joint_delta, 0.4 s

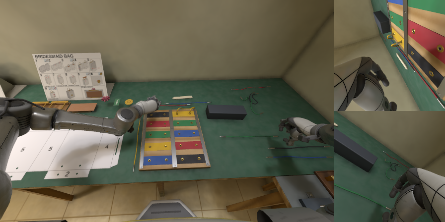R joints 21 116 -77 125 -16 -25 125, 414 -547 113, 7 -5 -100, 97 -21 8, 20, tips 16 25 122, 17 76 123, 7 47 80, -11 43 71. L joints 62 51 -97 111 -32 -46 38, 654 71 123, 92 12 -38, -12 99 0, 22, tips 15 -24 123, 17 -78 124, 7 -47 80, -11 -44 71. Torso joints 733. Base. Head -2 49. Camera 132 -5 629, 66 -3 -75, -4 -100 0

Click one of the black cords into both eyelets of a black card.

R475432469414416511605499t500500500i500499500r500500500 L500501500501499500500501t501499500i500500500m500500499r500500500 B500500500
